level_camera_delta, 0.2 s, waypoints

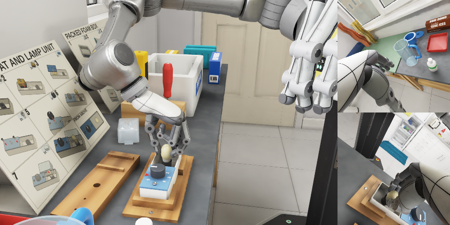R -5 377 705, -1 100 1, 99 1 -14, 16, tips 16 34 134, 26 64 135, 7 68 135, -11 47 60. L 169 103 335, 0 100 0, 82 0 57, 104, tips 9 10 133, 25 -112 135, 6 -113 135, -11 -113 131. Base. Camera 443, 0 38 93, 100 0 0

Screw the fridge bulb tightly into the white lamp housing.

R498500499498543500485t500523492i498491497m499486494r500500500 L500500500 B500500500
